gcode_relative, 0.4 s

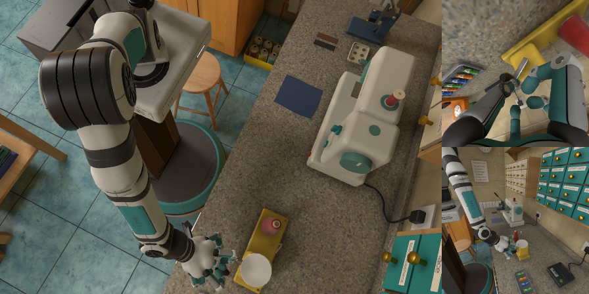R 478 -373 120, 67 0 -74, 74 0 67, 20, tips 0 1 146, 26 -9 108, 16 21 108, -16 22 108, -25 -8 108. Camera 452 -337 1013, -14 30 -94, 90 43 0

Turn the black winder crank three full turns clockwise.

G91 G1 X-0.4 Y-19.3 Z-48.3 A0.0 B0.0 C0.0 S19.9
